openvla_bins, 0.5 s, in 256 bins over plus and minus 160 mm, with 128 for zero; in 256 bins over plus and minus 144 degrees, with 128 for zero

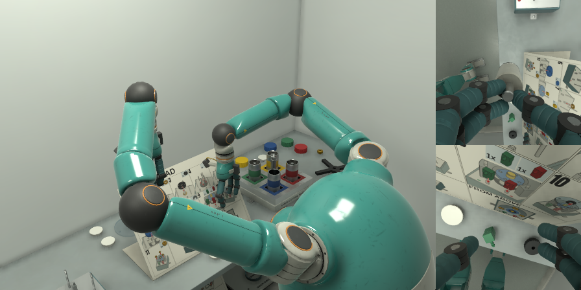R 33 173 1447, 7 88 48, 43 -46 78, 62, tips 0 -40 145, 12 39 147, -12 39 146. L -170 98 1106, 3 89 46, -59 -36 72, 3, tips 0 11 145, 12 -11 147, -12 -6 145. Base. Camera 979, -4 -89 -46

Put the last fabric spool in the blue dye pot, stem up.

102 207 94 127 124 126 125 128 128 128 128 128 128 128 128 128 128 128 128 128 128 128 0 128 128 128 128 128 128 128 128 128 128 128 128
